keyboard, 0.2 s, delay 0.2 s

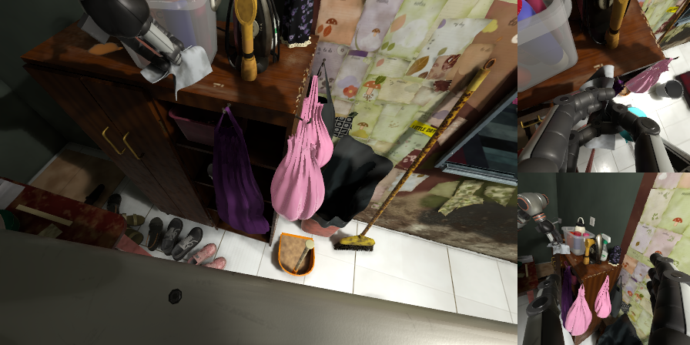R 307 53 192, -55 15 82, 77 -28 57, 126, tips 0 -75 145, 23 74 147, 0 74 147, -23 74 147. L -160 226 397, 33 86 38, 75 0 -66, 1, tips 0 8 143, 23 5 136, 0 -10 142, -23 14 125. Base. Camera 1553, 0 84 54, 100 0 0

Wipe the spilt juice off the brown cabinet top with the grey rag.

L> a47 r6 w6 k1 q3 x1
